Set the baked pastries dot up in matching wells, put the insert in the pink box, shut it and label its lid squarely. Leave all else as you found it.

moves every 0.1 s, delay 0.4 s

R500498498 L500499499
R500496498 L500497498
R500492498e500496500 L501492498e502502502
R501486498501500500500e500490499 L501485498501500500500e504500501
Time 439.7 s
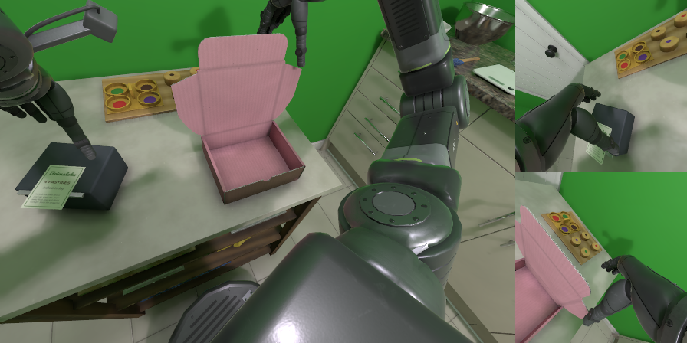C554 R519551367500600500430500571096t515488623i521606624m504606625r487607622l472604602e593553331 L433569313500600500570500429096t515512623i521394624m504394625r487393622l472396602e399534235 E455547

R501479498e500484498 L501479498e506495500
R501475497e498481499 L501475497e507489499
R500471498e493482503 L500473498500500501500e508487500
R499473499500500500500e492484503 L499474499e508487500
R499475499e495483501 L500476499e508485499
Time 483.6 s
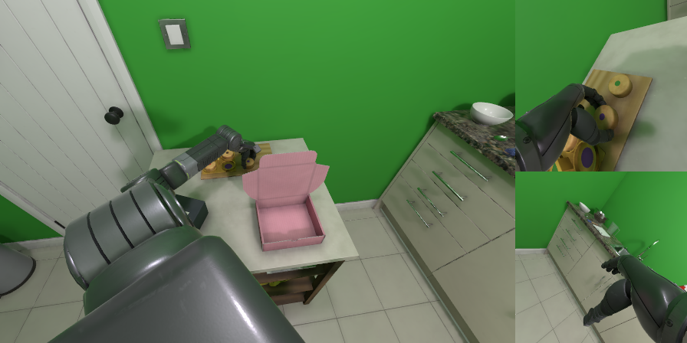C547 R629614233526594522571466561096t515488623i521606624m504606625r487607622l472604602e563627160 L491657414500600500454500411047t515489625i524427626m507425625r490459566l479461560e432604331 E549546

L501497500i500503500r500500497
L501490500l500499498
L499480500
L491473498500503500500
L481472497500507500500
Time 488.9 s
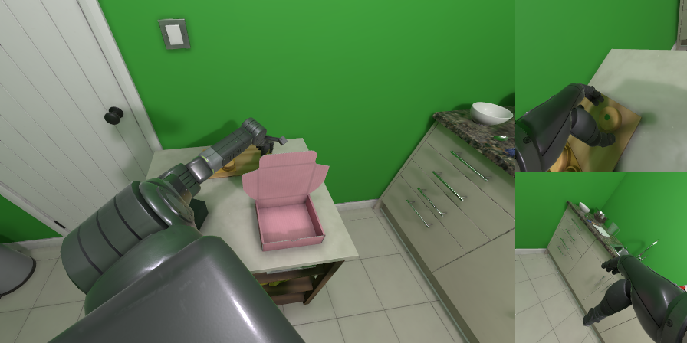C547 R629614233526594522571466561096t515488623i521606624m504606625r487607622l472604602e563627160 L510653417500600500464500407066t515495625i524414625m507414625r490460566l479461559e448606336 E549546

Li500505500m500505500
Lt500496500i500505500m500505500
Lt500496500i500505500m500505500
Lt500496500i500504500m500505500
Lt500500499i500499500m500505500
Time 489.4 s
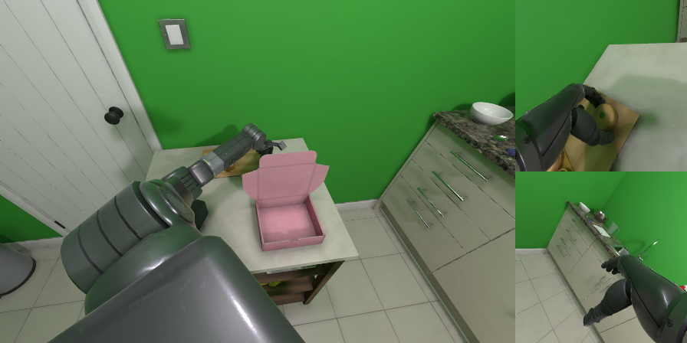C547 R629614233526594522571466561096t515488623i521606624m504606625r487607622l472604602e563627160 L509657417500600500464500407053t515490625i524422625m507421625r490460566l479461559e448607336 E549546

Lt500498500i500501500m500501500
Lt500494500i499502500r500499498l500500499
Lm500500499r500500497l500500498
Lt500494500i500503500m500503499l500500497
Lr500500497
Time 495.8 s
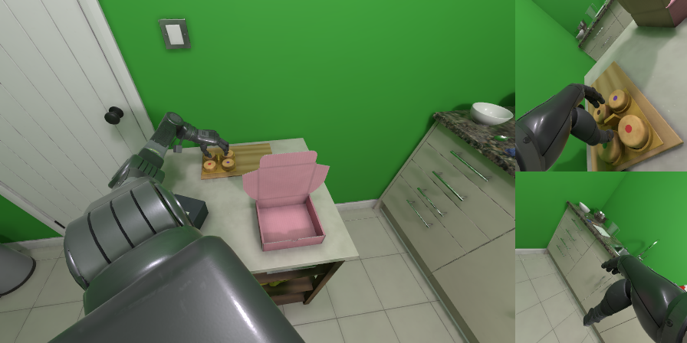C547 R630614232526594522571466561096t515488623i521606624m504606625r487607622l472604602e563627160 L457649417518597519403520490055t515488625i524418626m506419625r490460566l479461559e427595334 E549546

L501502500t500489500i500513500m500512500
Lt500490500i500507500m500506500
L501501500t500496500i500506500m500505500
L501502499t500496500
L501503499t500495499i500505499m500504499
L501505499t500498500i500501500m500501500
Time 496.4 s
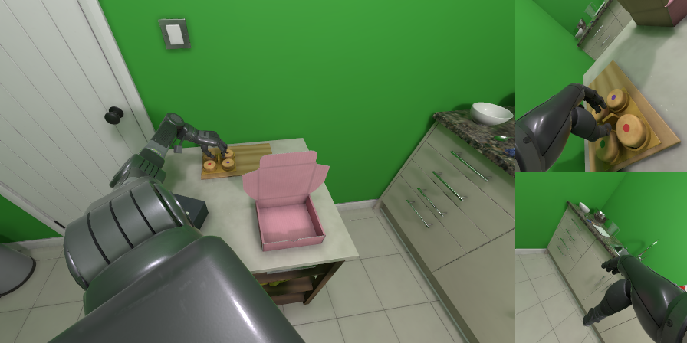C547 R629614232526594522571466561096t515488623i521606624m504606625r487607622l472604602e563627160 L457650417517597518402519489024t515474625i524434626m506434626r490460566l479461559e428595334 E549546

L502506499
L502506500t500501500i500499500
L501504500
hold
hold
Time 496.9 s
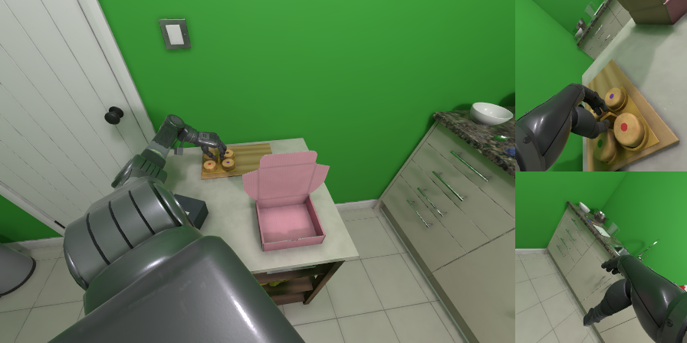C547 R630614232526594522571466561096t515488623i521606624m504606625r487607622l472604602e563627160 L457652417517597518402519489016t515469625i524438626m506438625r490460566l479461559e429596335 E549546

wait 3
L501499500t500495500i500505500m500505500
L501500500501501500500
Lt500495500i500505500m500506500
Lt500495500i500506500m500506500
L501499500t500496500i500501500m500501500
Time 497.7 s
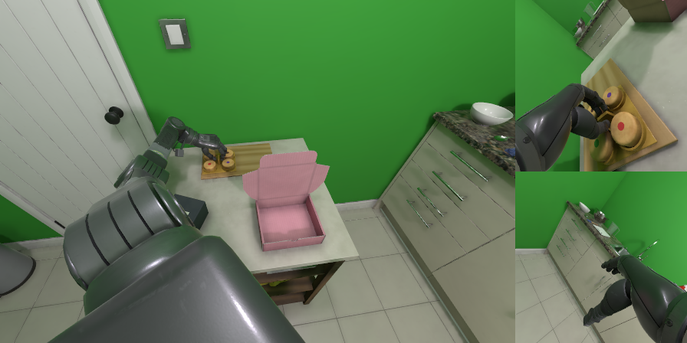C547 R630614232526594522571466561096t515488623i521606624m504606625r487607622l472604602e563627160 L457654417517597518402519489017t515469624i524438625m506437626r490460566l479461559e429597335 E549546

Lt500499499i500502499m500502499
Lt501489495i498506497m500506496r500500499l500500499
Lt502479491i497512495m500512494r500500497l500500497
Lt503473488i497514495m499514493l501500497
L501497500r500500497
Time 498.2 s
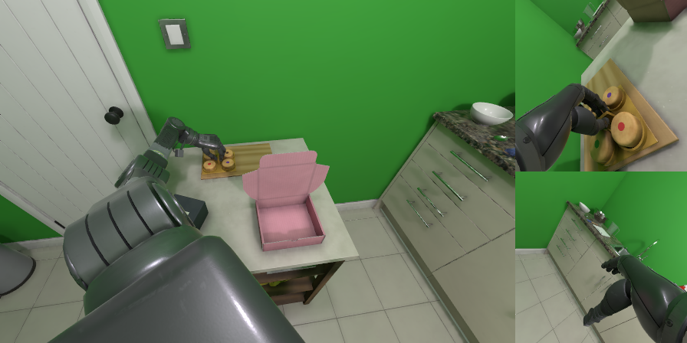C547 R629614233526594522571466561096t515488623i521606624m504606625r487607622l472604602e563627160 L457654417518597518402520490006t515464625i524443626m506443626r490460566l479461559e430596335 E549546

L501487499r500500497l501499498
L501476497i497513494l501499498
L500466489r500500497l500500498
L499463477500502500500r500499497l500500498
L498466464500503500500e464499469
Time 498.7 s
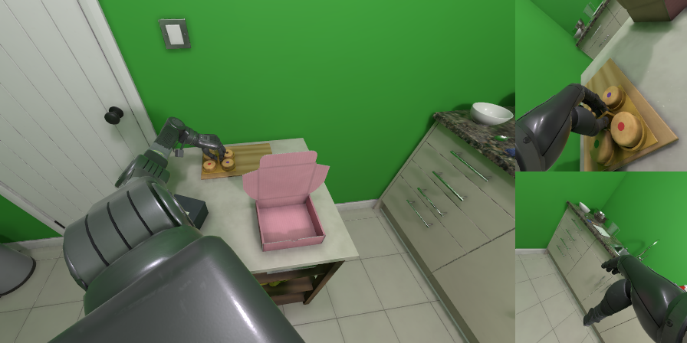C547 R629614232526594522571466561096t515488623i521606624m504606625r487607622l472604602e563627160 L457654417518597518402520490002t515462624i524445625m505445625r490460563l479461556e429596335 E549546

L497473454500504500500r500499498l500499498e466503462
L497479448499504500500
L498481447499505500500r500499498
L502486447499505500500
L505490446500506501500r500499499l500499499
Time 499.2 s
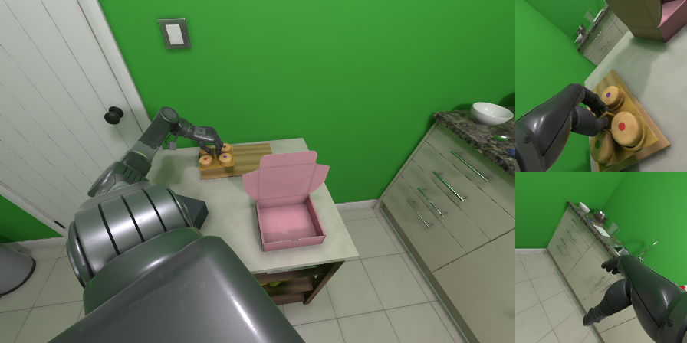C547 R630613232526594522571466561096t515488623i521606624m504606625r487607622l472604602e563627160 L456638406518597518402519493002t515462624i523445625m505445625r490459559l479460553e414596321 E549546

L508494446500506502500
L510497446499506502500r499499499e490506460
L511499446499506502500e492504461
L512499445499506501500e493503459
L512499446499506501500
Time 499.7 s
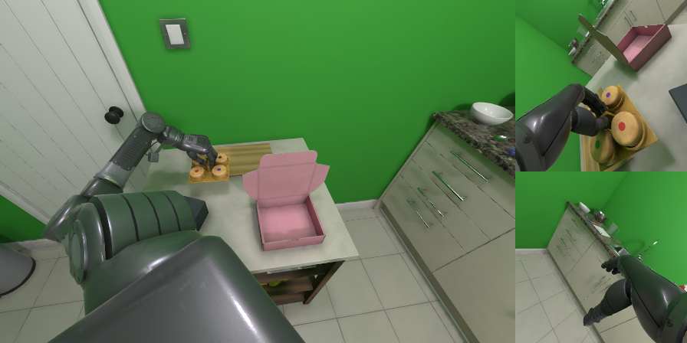C547 R630613233526594522571466561096t515488623i521606624m504606625r487607622l472604602e563627160 L456631379518597517402518502002t515462624i523445625m505445625r490458557l478458551e405601300 E549546

L513499446499506502500
L518499449500505502500
L526500454500503501500
L538501464499501501500
L548502476499499501500
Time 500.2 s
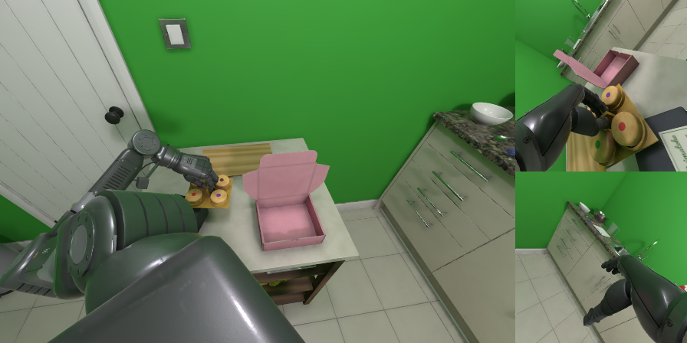C547 R630613233526594522571466561096t515488623i521606624m504606625r487607622l472604602e563627161 L461630351516598515402514512002t515462624i523445625m505445625r489458556l478458551e401602280 E549546

L554503489500496500500
L555503497500495499500
L556502501500494499500
L556503502500494500500e526525534
L555504506500493500500e534527534
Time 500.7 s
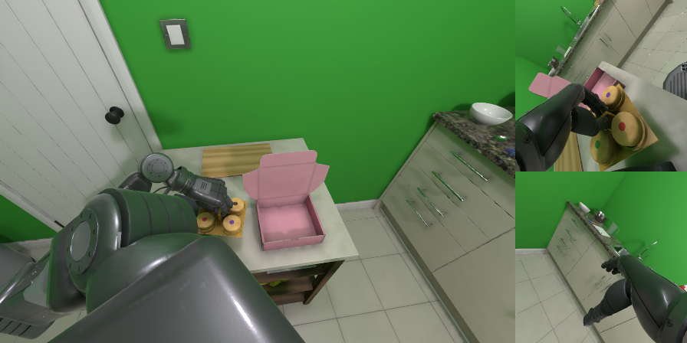C547 R630614233526594522571466561096t515488623i521606624m504606625r487607622l472604602e564627161 L478631333513598515402511514002t515462624i523445625m505445625r489458556l478458551e404606275 E549546

L555504510500491499500e540527533
L554505514500490499500e544526530
L549505516500491500500e545524525
L539504514500493500500
L528503510500494500500t502474488i498512495m500511494r500499500
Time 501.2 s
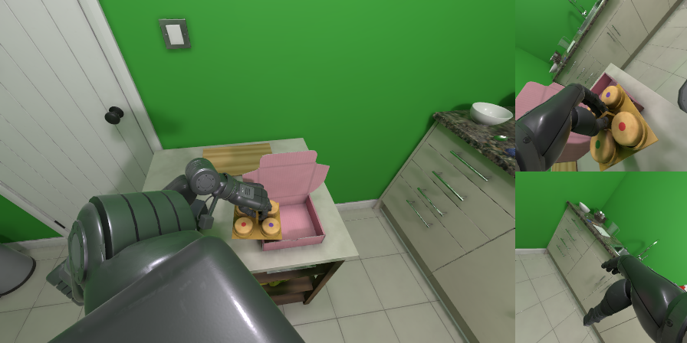C547 R630614233526594522571466561096t515488623i521606624m504606625r487607622l472604602e563627161 L506634333511598516401511503002t515462624i523445625m505445625r489458556l478458551e419618292 E549546

L515501505
hold
L501499501
hold
hold
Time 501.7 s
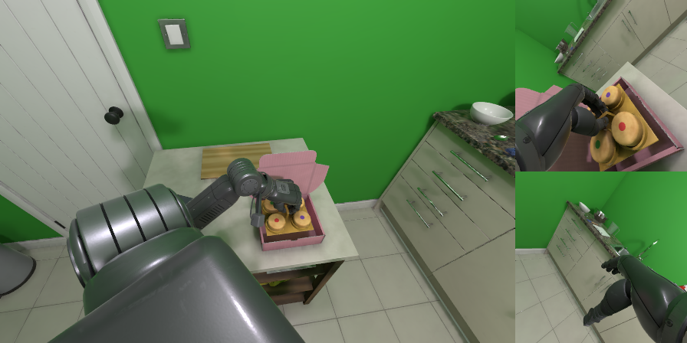C547 R629614233526594522571466561096t515488623i521606624m504606625r487607622l472604602e563627161 L525636339509598517401511489002t515462624i523445625m506445625r490457556l478458551e435626300 E549546

hold
L500499501
hold
L500500502
L500500501
L500499501
hold
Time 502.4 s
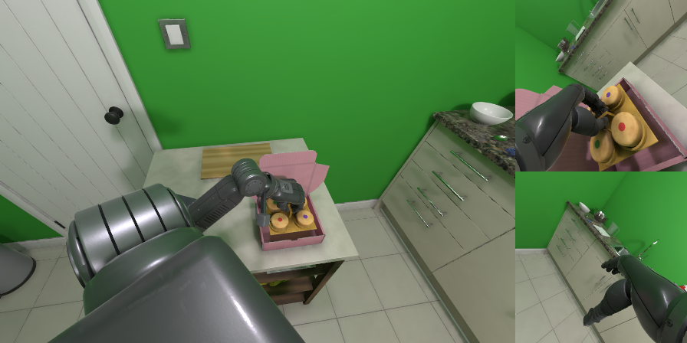C547 R629614233526594522571466561096t515488623i521606624m504606625r487607622l472604602e563627161 L525637339509598517401511489002t514462624i523445625m506445625r490457556l478458551e435626300 E549546

hold
L500506505501500499500
L500515509
L500524508500499500500
L500528504
L500528501
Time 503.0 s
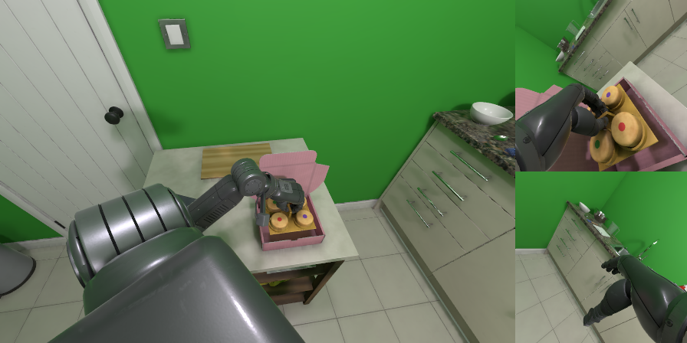C547 R629614233526594522571466561096t515488623i521606624m504606625r487607622l472604602e563627161 L525637339510598517401512489002t514462624i523445625m506445625r490457556l478458551e435626300 E549546

L501525499
L501519500
L500514500
L500507500
hold
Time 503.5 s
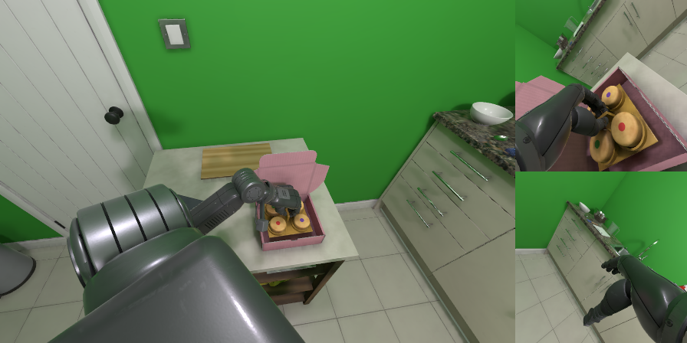C547 R629614233526594522571466561096t515488623i521606624m504606625r487607622l472604602e563627161 L525650342510598517401512488002t514462624i523445625m506445625r490457556l478458551e433626295 E549546

L501499501
hold
hold
R499501503501500499500 Lt501486495i500506498m500506497
R496502505503499498500 Lt501500500i500501500m500501500
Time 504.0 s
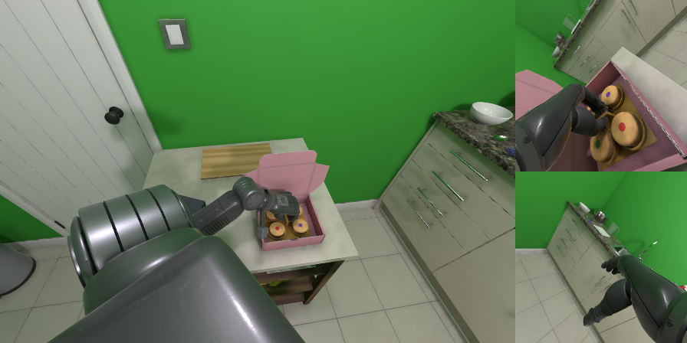C547 R629614233526594522571466561096t515488623i521606624m504606625r487607622l472604602e563627161 L525655342510598518401512489002t514462624i523445625m506445625r490457556l478458551e433627293 E549546

R493503508504499496500 L501498500t500501500i500499500m500499500e502501498
R491503509505499495500 L500495500t500501500i499498500m500498500e502501498
R489505511506498494500 L500486499t500501499i499498499m500498499
R488506512508497494500 L501476497t500502500i500497500m500497500
R487506513508497493500 L505466496499500500500t500505500i500495500m500494500r500502503l501502502
R486506513508498493500 L510459496498499500500i501495500r500503504l500501503
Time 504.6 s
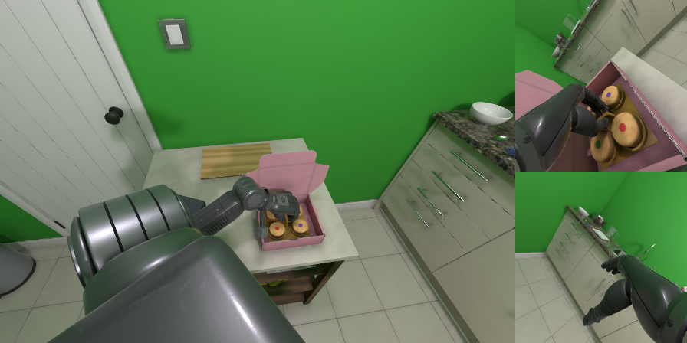C547 R627615236531591527569459560096t515488623i521606624m504606625r487607622l472604602e556629161 L525655342510598518401512488006t515465624i523443625m506443626r490457556l478458551e433627293 E549546

R485506512508498493500 L521457497496497499500i501497500r500502506l501502506
R485506511508498493500 L531459497494495499500r500500504l500500504e545508527
R484505510508497493500 L538461496493494499500r500500503l500500502
R484505509508497493500e472493489 L541461496492493499500r500500502l500500502
R482505508508498493500e476489483 L541461497492493499500r500500502
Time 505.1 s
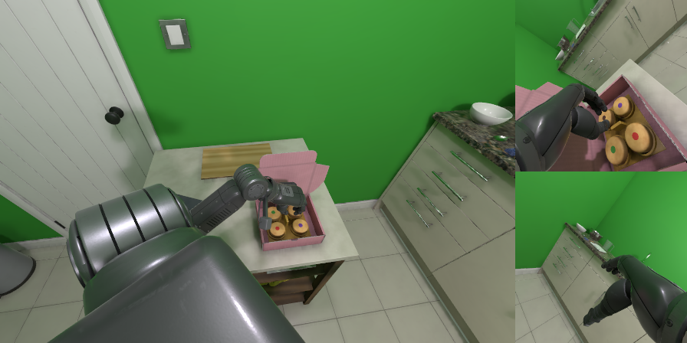C547 R620617242540582541560443556096t515488623i521606624m504606625r487607622l472604602e540631161 L529637340510598516402513486017t515469624i523437625m506437625r490460560l478460554e439627301 E549546

R481506508508498493500e478489484 L541462497492493499500r500500502
R480505508508497493500e479490487 L541463496493494499500r500500502l501500501
R480505507508497493500 L541463496493494499500
R479504507508497493500 L542466493492494498500
R479504506508497493500 L544469491492493498500l500501501e545478514
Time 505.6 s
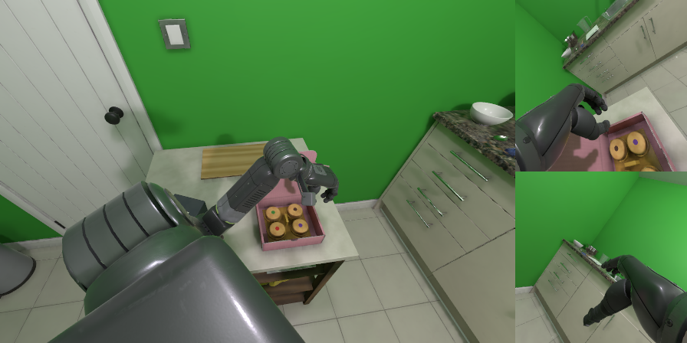C547 R611619247548570553550429549096t515488623i521606624m504606625r487607622l472604602e525627156 L549617337511599503404512473017t515470624i524437625m506437625r490460564l478460558e469627314 E549546

R478504505509497493500 L546472487493493498500e538473518
R477504504509498493500 L546474486493494499500e531469522
R476504504508498493500 L546476484493494498500e528467521
R475504503508497493500 L546476484493494498500e527464520
R474503503508497493500 L546476484493494498500e527462517
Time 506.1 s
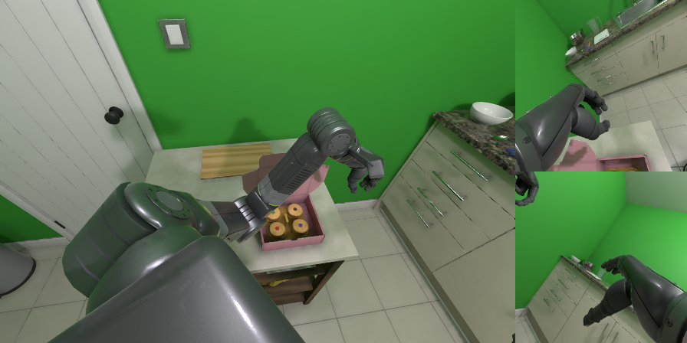C547 R600621251553555565537416540096t515488623i521606624m504606625r487607622l472604602e517621150 L571601332514599492408509461017t515470624i524437625m506437625r490460566l479461559e495616323 E549546

R475502502508497493500 L546477484493494498500e527460514
R475503502507497493500 L546477484493494498500e527459511
R476503502507497494500 L546477484492494498500e527457508
R479502502506498495500 L545477485492494498500e525455505
R482502502506498495500 L542478485493494498500e525460498
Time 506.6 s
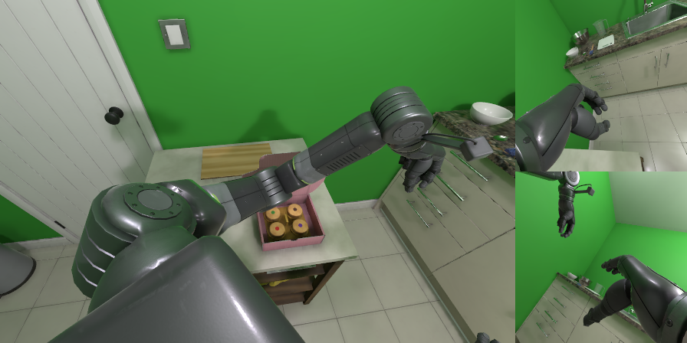C547 R587622252557537574524407528096t515488623i521606624m504606625r487607622l472604602e513617145 L595589323517597481413505450017t515470624i524437625m506437625r490460566l478461560e510597332 E549546

R486502502504498496500 L533482488495496498500e521473492
R490501501503499497500 L524488491496497498500
L513493496
hold
hold
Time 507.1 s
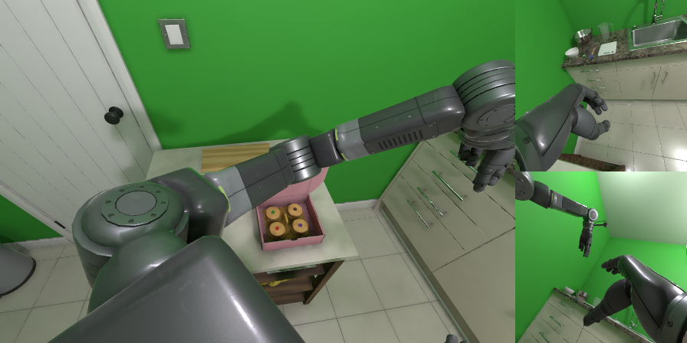C547 R576623253557524579514403519096t515488623i521606624m504606625r487607622l472604602e513616144 L616577315521594472419501442017t515470624i524437625m506437625r490460566l478461560e523577333 E549546

hold
hold
hold
hold
R499499501
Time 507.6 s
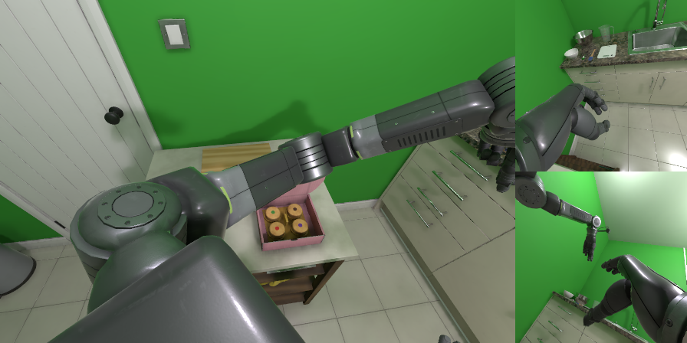C547 R575623253557522579513402518096t515488623i521606624m504606625r487607622l472604602e512616144 L620576314522593471420501440017t515470624i524437625m506437625r490460566l478461560e525575331 E549546

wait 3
B501498502
B505493508
B510486517
B516478526
B521470534
B526464541
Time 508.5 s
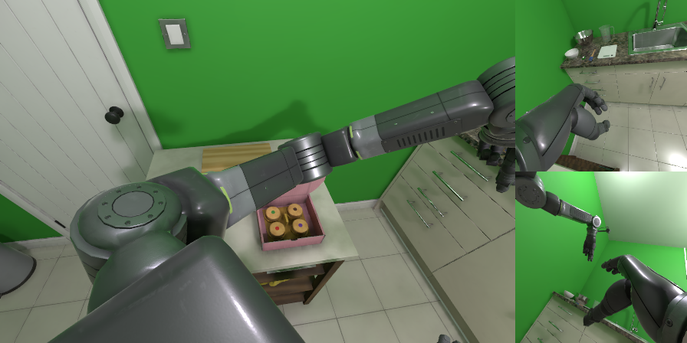C547 R575623253557522579513402518096t515488623i521606624m504606625r487607622l472604602e513616144 L620575314523593471420501440017t515470624i524437625m506437625r490460566l478461560e526575331 E549546

B530459548
B533454554
B536451559
B539448562
B541446564
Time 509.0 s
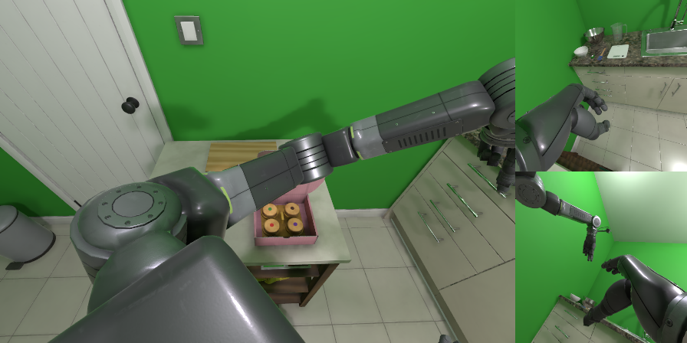C547 R575623253557522579513402518096t515488623i521606624m504606625r487607622l472604602e513616145 L620576314523593471420501440017t515470624i524437625m506437625r490460566l478461560e526575331 E549546

B542445565
B542445565
B540447563
B538449561
B536452558
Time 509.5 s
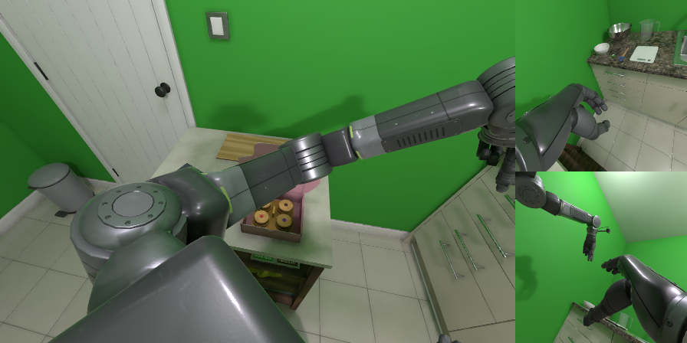C547 R575623254557522579513402518096t515488623i521606624m504606625r487607622l472604602e513616145 L620576314523593471420501440017t515470624i524437625m506437625r490460566l478461560e526575331 E549546

B533456552
B529461546
B524467539
B518474531
B513481523
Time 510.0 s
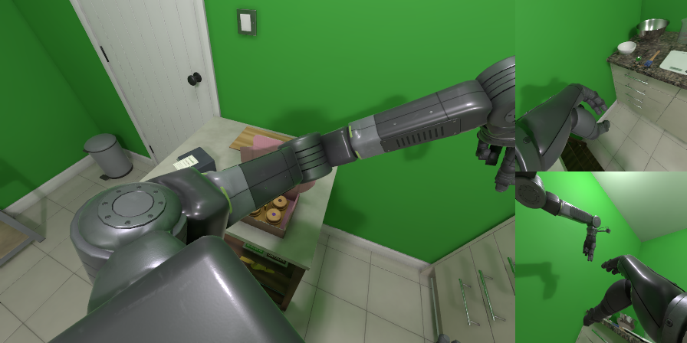C546 R575623254557522579513402518096t515488623i521606624m504606625r487607622l472604602e512616145 L619576315522593471420501440017t515470624i524437625m506437625r490460566l478461560e524575332 E549546

B508488513
B503495505
B501498504
B502497509
B504494516
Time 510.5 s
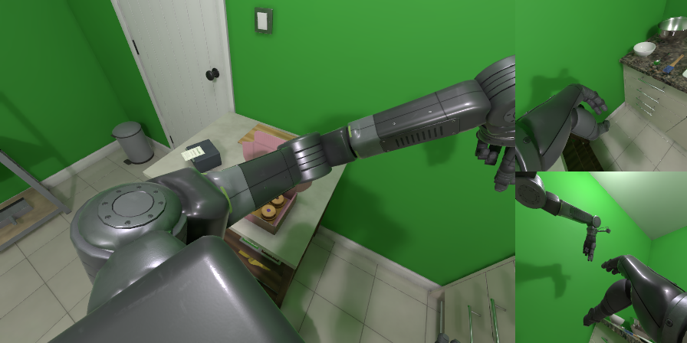C547 R574623254557522579513402518096t515488623i521606624m504606625r487607622l472604602e511616145 L619576315522593471420500440017t515470624i524437625m506437625r490460566l478461560e524575331 E549546

B505491523
B506488529
B508485535
B510483540
B511482545
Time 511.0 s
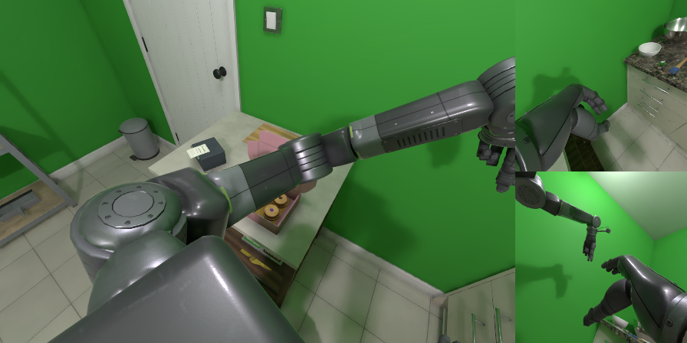C547 R575623253557522579513402518096t515488623i521606624m504606625r487607622l472604602e513616144 L620576314523593471420501440017t515470624i524437625m506437625r490460566l478461560e526575330 E549546

B512480552
B514477557
B515475562
B516474565
B518472570
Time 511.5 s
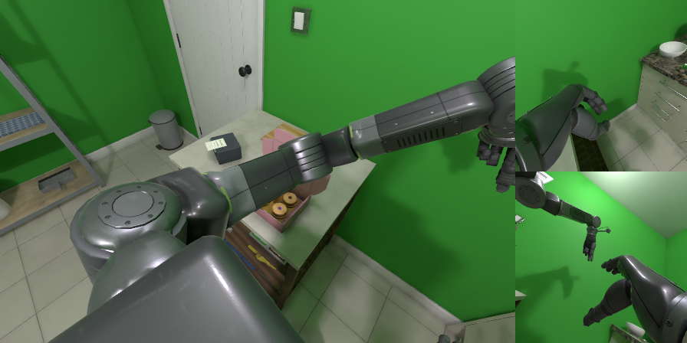C547 R575623253557522579513402518096t515488623i521606624m504606625r487607622l472604602e513616144 L620576314523593471420501440017t515470624i524437625m506437625r490460566l478461560e526575331 E549546

B518471573
B519470576
B520469579
B520469580
B520468581
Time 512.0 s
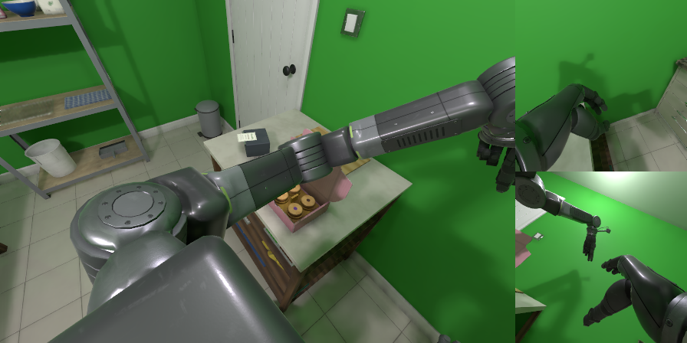C547 R575623253557522579513402518096t515488623i521606624m504606625r487607622l472604602e512616145 L620576314522593471420501440017t515470624i524437625m506437625r490460566l478461560e525575331 E549546

B521467583
B522466585
B522467584
B522467585
B521467584
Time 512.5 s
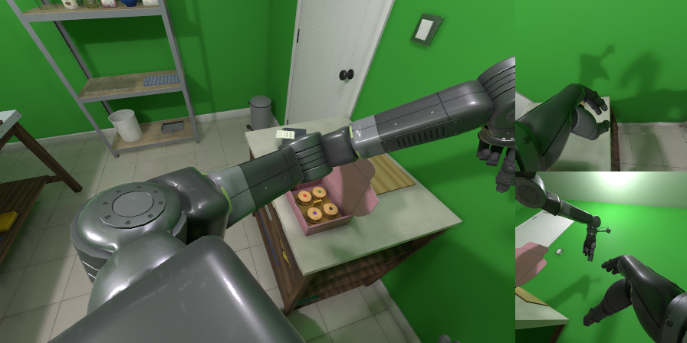C547 R575623253557522579513402518096t515488623i521606624m504606625r487607622l472604602e513616144 L620576314523593471420501440017t515470624i524437625m506437625r490460566l478461560e526575331 E549546

B521467584
B520469580
B520469579
B519470575
B518471573
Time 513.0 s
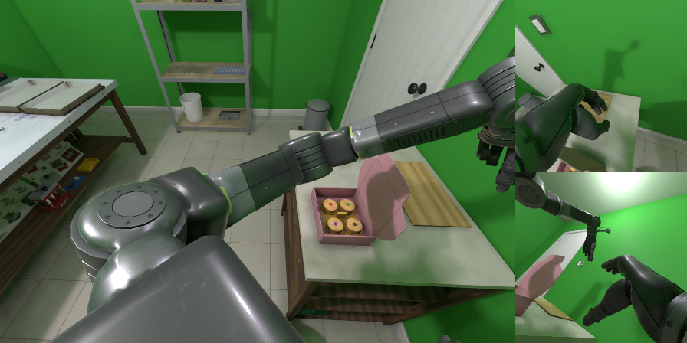C547 R575623253557522579513402518096t515488623i521606624m504606625r487607622l472604602e512616145 L620576314522593471420501440017t515470624i524437625m506437625r490460566l478461560e525575331 E549546

B517473569
B516474566
B515476561
B514478555
B512480551
